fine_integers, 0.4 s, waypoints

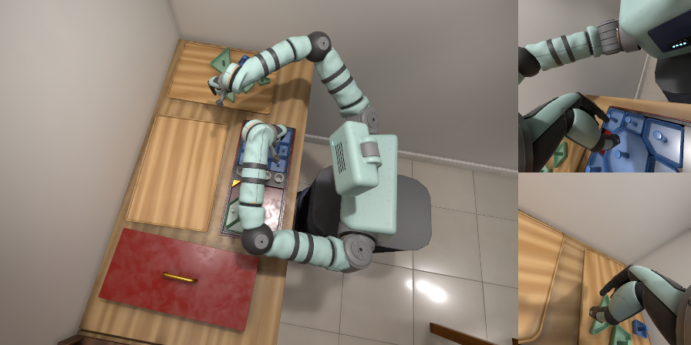R 679 -248 126, 0 0 -100, 82 -57 0, 13, tips 13 21 104, 13 57 106, 6 36 62. L 432 -104 127, 0 0 -100, 53 85 0, 14, tips 12 -21 105, 13 -58 105, 5 -37 62. Base. Camera 452 301 978, 3 -31 -95, -98 -18 3
67885,-24789,12580,-27775,-14562,-5,1305,1266,2125,10435,1265,5741,10572,573,3639,6167,43184,-10430,12672,8627,30203,29,1401,1242,-2086,10455,1301,-5821,10504,495,-3673,6190,0,0,0

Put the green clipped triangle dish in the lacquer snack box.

67693,-32049,8968,-27811,-14592,-67,1328,1284,2081,10434,1254,5736,10569,570,3660,6096,46086,-2095,12770,948,31381,4,1399,1259,-2109,10457,1293,-5799,10499,484,-3684,6193,2,-4,2
